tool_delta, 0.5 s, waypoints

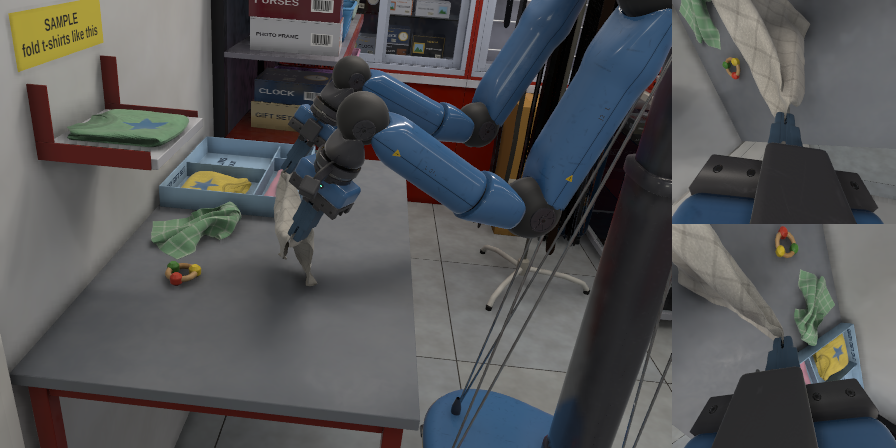R -67 430 1161, -51 86 -5, -83 -48 26, 2. L -30 430 863, -37 91 18, 75 41 -53, 2. Base. Camera 1443, 3 43 90, 100 -7 0

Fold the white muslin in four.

R487496566504501501498 L494497568487504501498 B500500500
